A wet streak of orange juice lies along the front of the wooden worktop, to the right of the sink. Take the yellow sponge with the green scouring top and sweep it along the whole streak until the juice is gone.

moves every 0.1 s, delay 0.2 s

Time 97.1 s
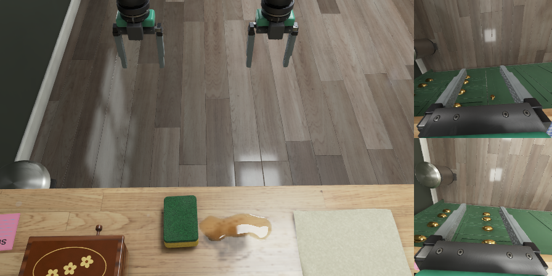C553 R459661428500600500600500502080e453556470 L536661428500600500600500502080e540553468

hold
B500500497
B500499488
B500498475
B500497461
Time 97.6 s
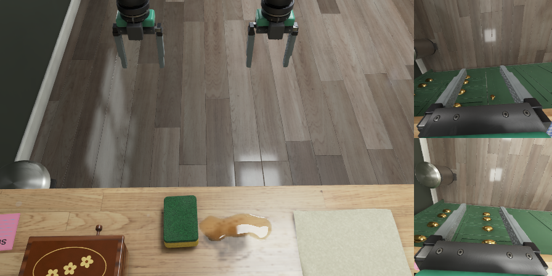C553 R459661428500600500600500501080e453556470 L536661428500600500600500501080e540553468

B500496449
B500495439
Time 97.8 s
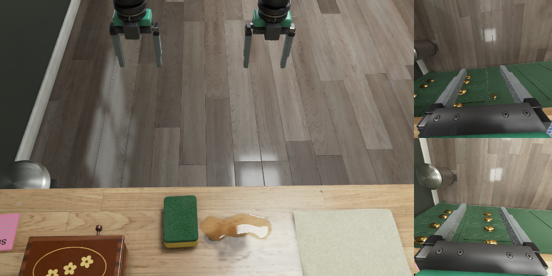C553 R456661429500600500600500499080e451556471 L533661427500600500600500499080e538553467

B500495430
B500494423
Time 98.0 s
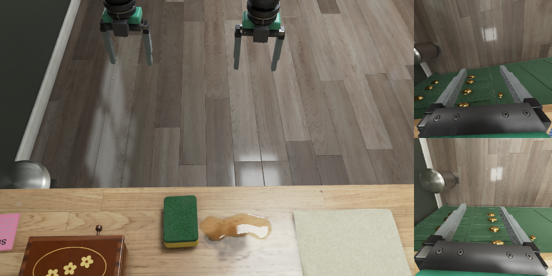C553 R449661432500600500600500492080e447556474 L526661425500600500600500492080e534553464

B500494419
B500493416
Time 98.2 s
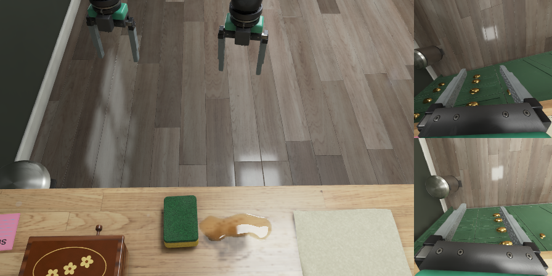C553 R440661436500600500598500483080e442556479 L516661423500600500598500483080e528553461

B500494416
B501494417
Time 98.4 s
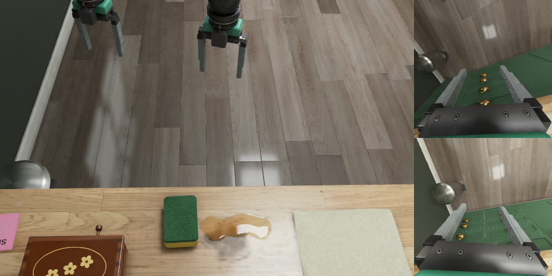C553 R430661443500600500596500472080e437556485 L504661421500600500596500472080e520553458

B501494422
B500494428
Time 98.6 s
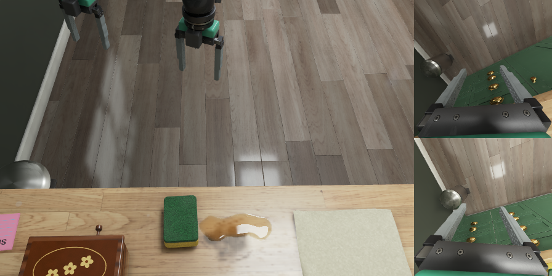C553 R420661451500600500592500461080e432556492 L491661421500600500592500461080e511553455

B500495436
B500496446
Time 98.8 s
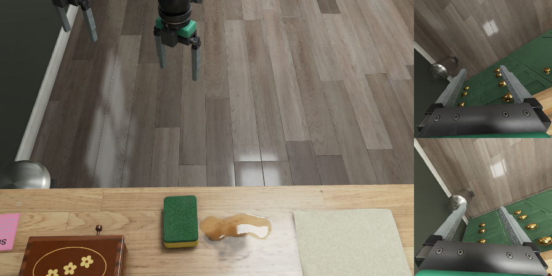C553 R412661460500600500587500451080e428556499 L478661422500600500587500451080e502553454

B500497457
B500498470
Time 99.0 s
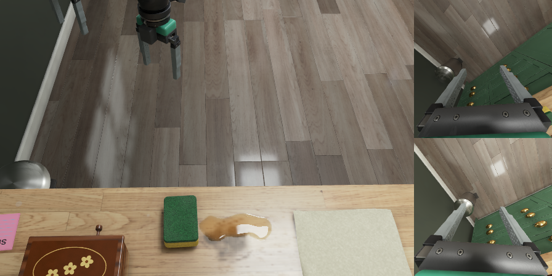C553 R406661468500600500582500443080e425556506 L468661424500600500582500443080e495553454

B500499483
hold
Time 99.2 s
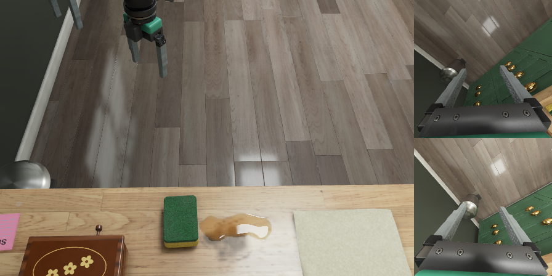C553 R402661474500600500578500438080e424556510 L462661426500600500578500438080e490553454

hold
hold
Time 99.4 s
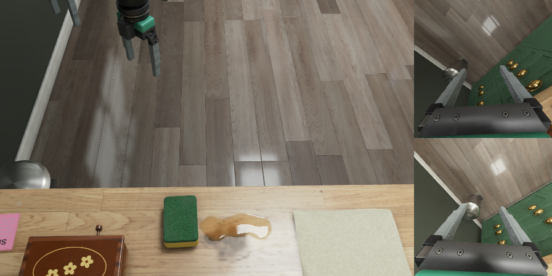C553 R400661477500600500576500435080e424556512 L459661427500600500576500435080e488553454

hold
hold
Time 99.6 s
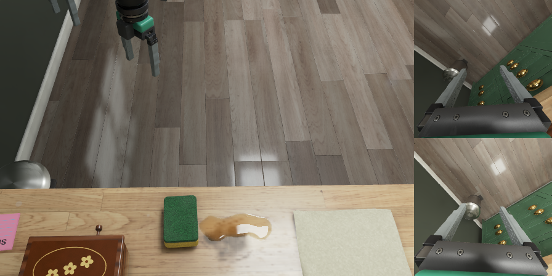C553 R400661477500600500576500435080e424556512 L459661427500600500576500435080e488553454

L499498488497498501500
L499494474493496502500e510508502
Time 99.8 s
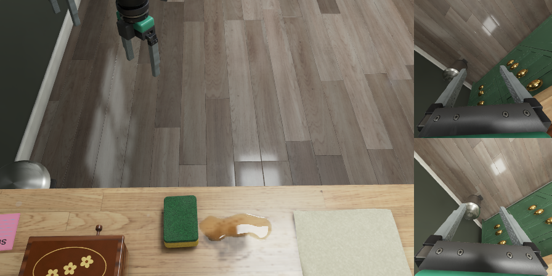C553 R400661477500600500576500435080e424556512 L459661427500600500576500435080e488553454

L500488456488493504500
L502482443483491505500
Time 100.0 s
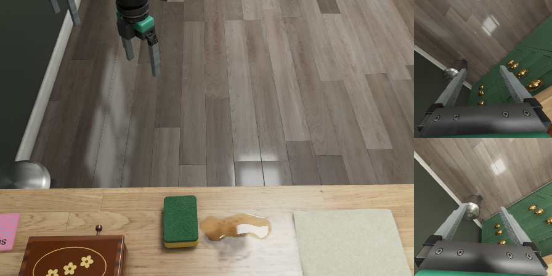C553 R400661477500600500576500435080e424556512 L459661427500600500576500436080e488553454

L504476436480489507500
L506470433478488508500
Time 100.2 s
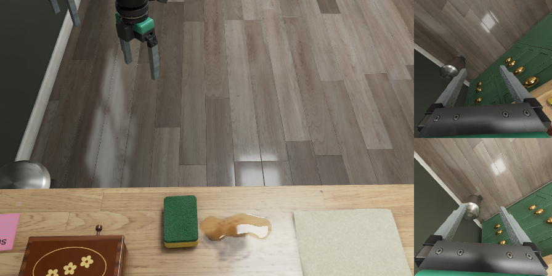C553 R400661477500600500576500435080e423556512 L458660421498600495578498438080e490555454

L508464433478488509500
L510459435478488508500
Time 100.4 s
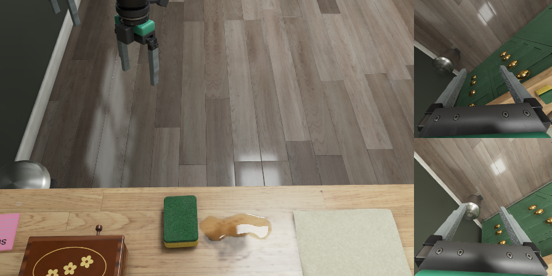C553 R400661477500600500576500435080e423556512 L459657412496599485582495442080e494558456

L512454436478488508500
L514450438478487508500
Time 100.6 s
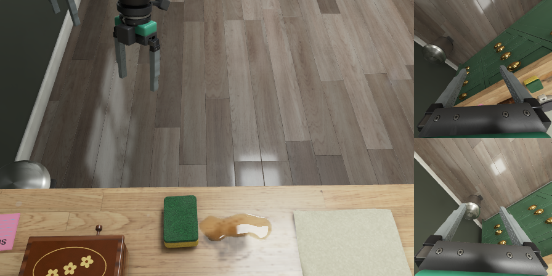C553 R400661477500600500576500435080e423556512 L460652401492596474585493449080e498561457

L516447441479487507500
L518445443480487507500
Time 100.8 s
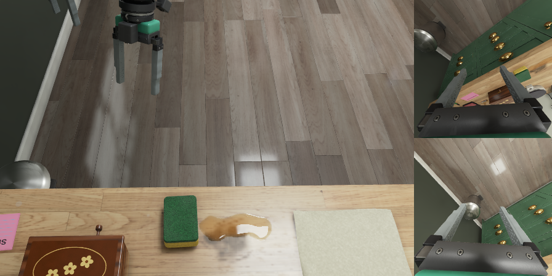C553 R400661477500600500576500435080e423556512 L461645392490592463589491455080e502563458

L518443445481488506500
L519441446481488506500
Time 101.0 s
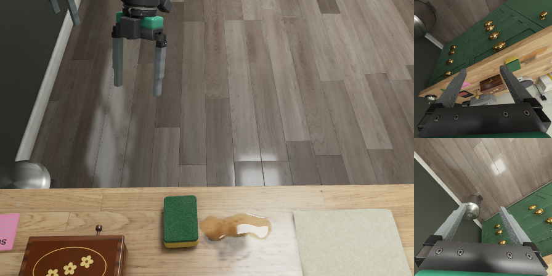C553 R400661477500600500576500435080e423556512 L463637382489587452592490462080e504564458

L520440448482488506500
L520440449482488506500
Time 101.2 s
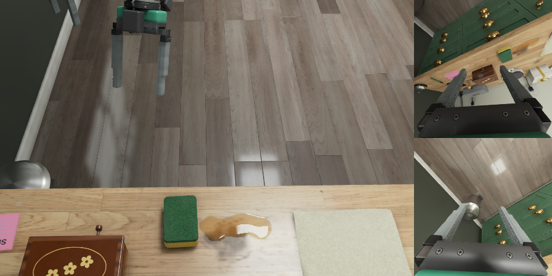C553 R400661477500600500576500435080e423556512 L466629374490581443595490469080e505564458

L521439450482488505500
L521439451482488505500
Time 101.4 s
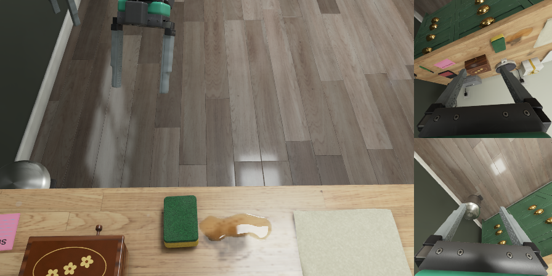C553 R400661477500600500576500435080e423556512 L469620366491575435597491476080e506564457

L521438452483488505500
L522438452483488505500
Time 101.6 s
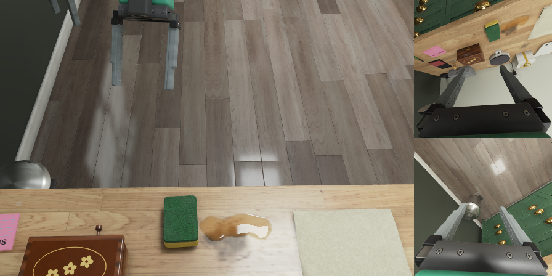C553 R400661477500600500576500435080e423556512 L472611358493569428598492483080e507563455

L521438453483489505500
L521441456484490505500
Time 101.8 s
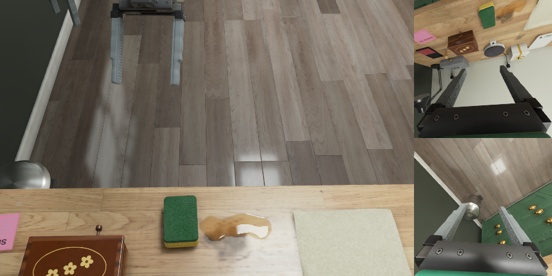C553 R400661477500600500576500435080e423556512 L475602351496562421599493490080e506562452

L518450463486491504500
L514461472489493503500
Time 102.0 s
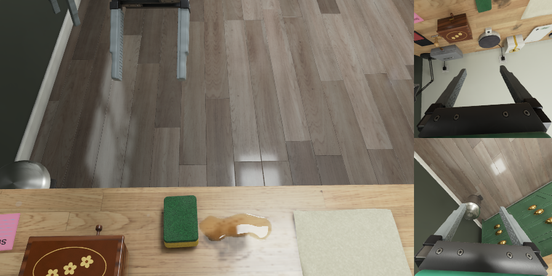C553 R400661477500600500576500435080e423556512 L478592343500555416600496497080e506560449

L509476483
L505487491496498501500
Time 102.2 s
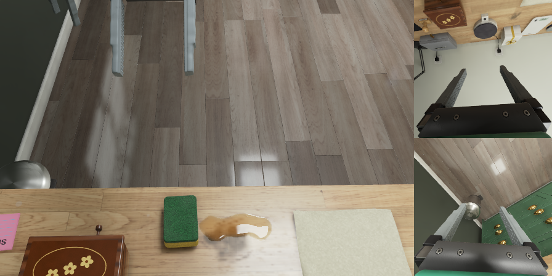C553 R400661477500600500576500435080e423556512 L481583337502548412600498502080e506557446

hold
hold
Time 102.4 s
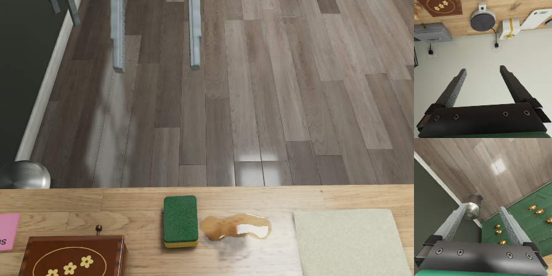C553 R400661477500600500576500435080e423556512 L483578333505544410600500505080e505556444

hold
hold
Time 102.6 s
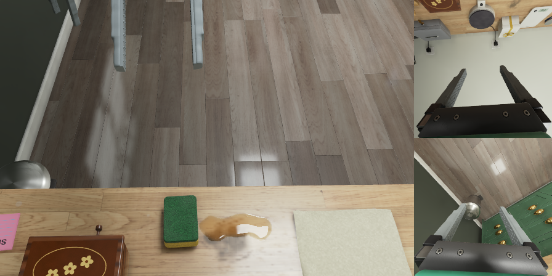C553 R400661477500600500576500435080e423556512 L484577332505543410600500506080e505555444

R500501500e500502501
R500504500e500505501 L499504500
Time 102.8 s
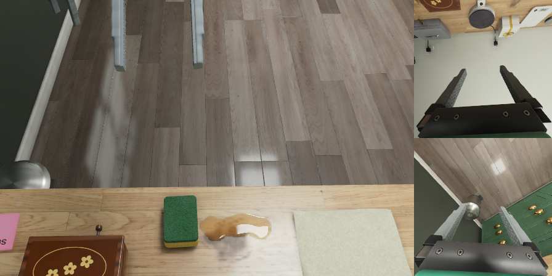C553 R400661477500600500576500435080e423556512 L484577332505542410600500506080e506555443

R500508500e500509501 L500508500e500508500
R500513500e500514500 L500514500e500513500
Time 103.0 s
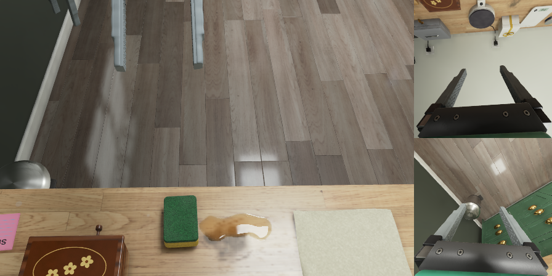C553 R400661477500600500576500435080e423556512 L484577332505542410600500506080e506555443

R500519500e500519500 L500518500e500519500
R500524500e499523499 L500524500e500524500
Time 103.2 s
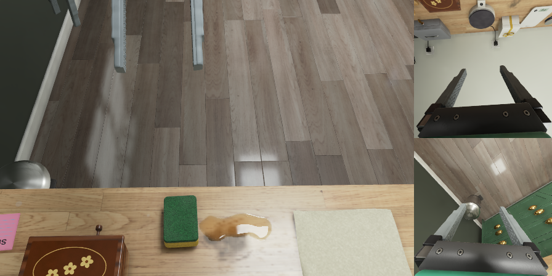C553 R400662477500600500576500435080e424557512 L484578332505542410600500506080e505556443

R500530500e497522495 L500529500e500527500
R500534499e496524495 L500534500e500530500
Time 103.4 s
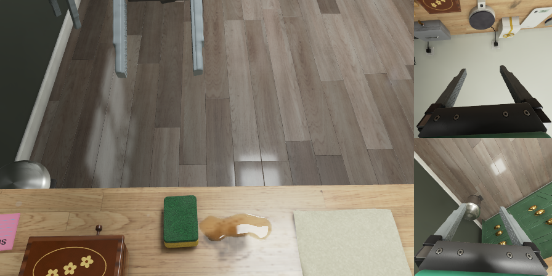C553 R400665477500600500576500435080e424559512 L484581332505542410600500506080e506559443

R500537499e497527496 L500537500e500532500
R499536499e499530499 L500536500e500532500
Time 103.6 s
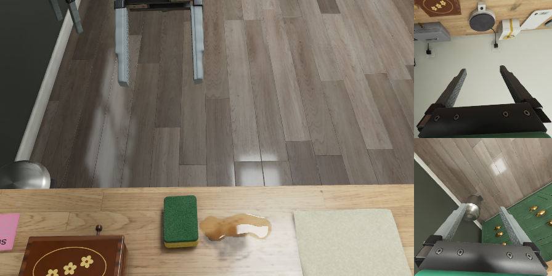C553 R400669477500600500576500435080e423563512 L484585332505542410600500506080e505563444

R500536500e500532500 L500535500e500532500
R499534499e500532500 L500533500e500532500
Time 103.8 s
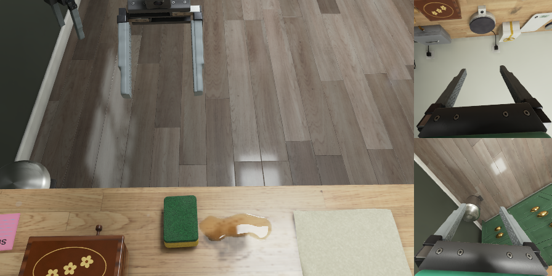C553 R400674477500600500576500435080e423567511 L484590332505542410600500506080e506567444

R499535499e500533501 L500533500e500532500
R499534499e500533501 L500532500e500532500
